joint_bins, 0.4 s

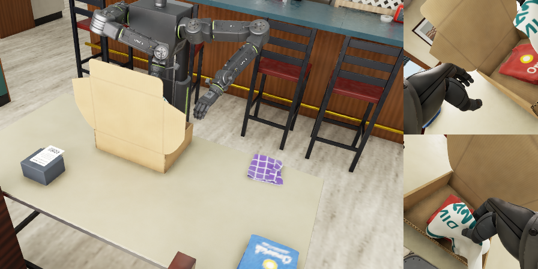R joints 100 -13 -105 96 70 -81 111, 384 179 219, -14 0 -99, 99 4 -14, 1, tips 13 23 104, 17 37 104, 5 36 104, -10 38 102, -23 40 92. L joints 55 109 -84 127 58 -10 26, 391 405 202, 25 -7 -97, -93 25 -26, 40, tips 13 -13 104, 17 -66 106, 4 -66 105, -11 -66 102, -23 -68 92. Torso joints 789. Base. Camera 1626 882 1031, -77 -28 -58, -41 91 9

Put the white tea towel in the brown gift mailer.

109 131 129 112 117 129 112 0 128 128 128 128 128 128 128 128 128 128 128 128 128 128 128 128 128 128 128 128 128 128 128 128 128 128 128 128 128 128 128 128 128 128 128 128 128 128 128 128 128 128
